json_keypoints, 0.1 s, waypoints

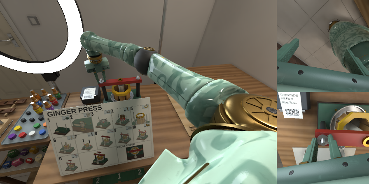R 633 -284 1047, 0 0 -100, -35 -94 0, 25. L 154 336 781, -1 0 -100, 0 -100 0, 110. Base. Head -45 41. Camera 111 -59 1424, 53 -53 -66, -71 -71 0
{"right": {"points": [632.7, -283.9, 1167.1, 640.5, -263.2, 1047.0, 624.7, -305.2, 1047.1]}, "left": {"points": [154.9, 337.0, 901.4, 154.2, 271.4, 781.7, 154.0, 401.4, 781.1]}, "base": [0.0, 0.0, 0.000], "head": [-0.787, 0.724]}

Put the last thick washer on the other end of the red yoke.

{"right": {"points": [632.2, -284.6, 1166.5, 635.8, -274.8, 1046.5, 628.8, -293.9, 1046.5]}, "left": {"points": [154.1, 336.5, 901.6, 154.1, 271.6, 781.5, 154.0, 401.6, 781.6]}, "base": [0.5, 0.6, 0.000], "head": [-0.797, 0.729]}
